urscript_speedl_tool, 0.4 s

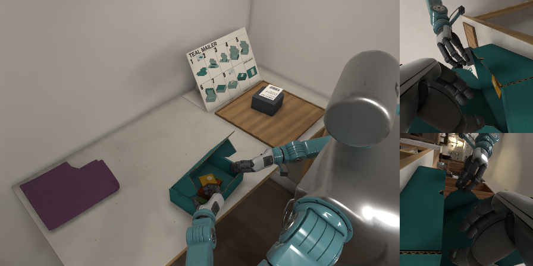R 134 891 799, -86 39 32, -48 -44 -76, 30, tips 15 25 124, 21 70 125, 4 69 125. L 6 875 649, -46 46 76, -81 13 -57, 30, tips 16 -24 125, 21 -69 126, 4 -69 125. Base. Camera 1818, 0 67 74, 100 0 0

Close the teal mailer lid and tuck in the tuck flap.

speedl(in_tool([-0.006, 0.013, -0.083, 0.02, 0.01, 0.03]), a=5) # right
rq_move(178) # right
set_thumb([0.000, 0.000, 0.000]) # right
set_index([0.000, 0.000, 0.000]) # right
set_middle([0.000, 0.000, 0.000]) # right
speedl(in_tool([-0.002, -0.010, -0.086, 0.01, 0.03, -0.03]), a=5) # left
rq_move(175) # left
set_thumb([0.000, 0.000, 0.000]) # left
set_index([0.000, 0.000, 0.000]) # left
set_middle([0.000, 0.000, 0.000]) # left
set_base([0.000, 0.000, 0.000])
